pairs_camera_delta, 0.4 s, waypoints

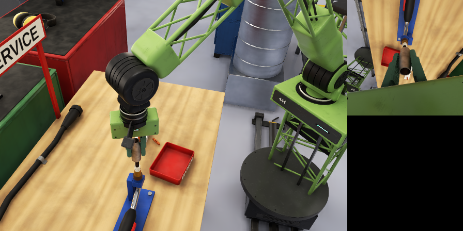R -99 102 820, -4 74 67, -98 9 -17, 24. Camera 841, 4 -75 -66

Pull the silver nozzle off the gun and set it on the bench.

position x=-29 y=-7 z=+3 grip=-24
